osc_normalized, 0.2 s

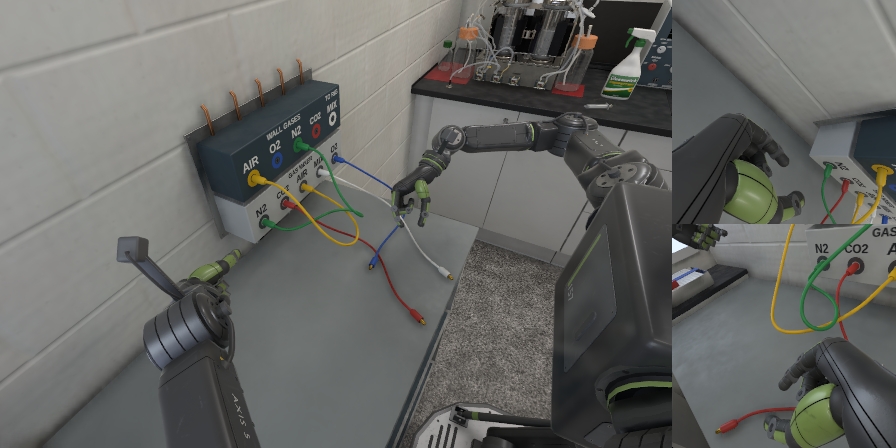R 396 -212 157, -35 69 -63, 91 40 -8, 17, tips 15 25 124, 15 69 125, 6 43 74, -10 40 66, -21 39 60. L 611 147 284, 15 -95 -27, -75 -29 60, 17, tips 15 -24 124, 15 -69 125, 7 -43 74, -10 -40 66, -21 -39 59. Base. Camera 266 400 694, 35 -66 -66, -90 -44 -4

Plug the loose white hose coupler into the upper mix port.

[-0.097, -0.053, -0.093, -0.016, -0.041, 0.223, 0.66, 0.000, 0.000, 0.000, 0.000, 0.000, 0.000, 0.000, 0.000, 0.000, 0.000, 0.000, 0.000, 0.000, 0.000, 0.000, 0.000, 0.000, 0.000, 0.000, 0.000, 0.000, 0.65, 0.000, 0.000, 0.000, 0.000, 0.000, 0.000, 0.000, 0.000, 0.000, 0.000, 0.000, 0.000, 0.000, 0.000, 0.000, 0.000, 0.000, 0.000]
